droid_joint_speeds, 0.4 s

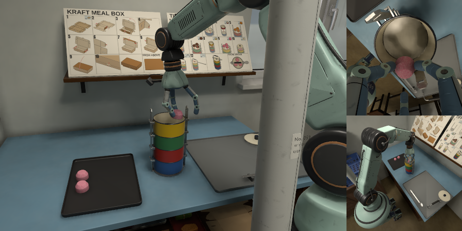R joints -20 25 87 -8 69 85, 474 151 246, -9 -12 -99, 48 -88 6, 64, tips 0 -26 146, 24 15 148, -56 32 147. Torso joints 281. Base. Camera -277 431 545, 88 -31 -37, -32 -95 3

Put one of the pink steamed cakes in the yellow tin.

[0.01, 0.11, 0.12, -0.01, -0.23, 0.02, 0.58, 0.000, 0.000, 0.000, 0.000, 0.000, 0.000, 0.000, 0.000, 0.000, 0.000, 0.000, 0.000, 0.000]
